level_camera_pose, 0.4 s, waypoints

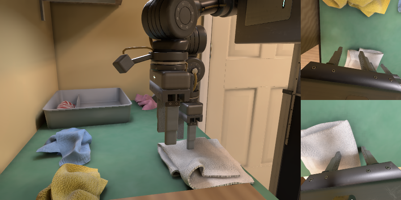R 103 268 602, 0 100 0, -26 0 96, 63. L 31 160 397, -1 100 0, -19 0 98, 51. Base. Camera 301, 0 24 97, 100 0 0
R526567401500600500474500596063 L508540349499600500481500598051 B500500500

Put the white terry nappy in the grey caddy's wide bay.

R526568401500600500474500596063
